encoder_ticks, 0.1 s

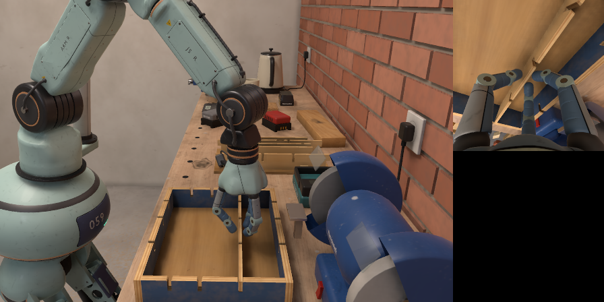R joints 13 29 101 4 42 -29, 483 -111 54, 2 1 -100, 97 23 2, 18, tips 0 -20 146, 12 8 145, -13 8 145. Torso joints 285. Base. Camera 619 -784 480, -23 91 -36, 97 25 0
2197,2377,3197,2092,2530,1716,18,0,-20,146,12,8,145,-13,8,145,285,0,0,2048

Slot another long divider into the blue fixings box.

2197,2376,3197,2092,2531,1716,21,0,-19,147,16,9,146,-16,9,146,285,0,0,2048
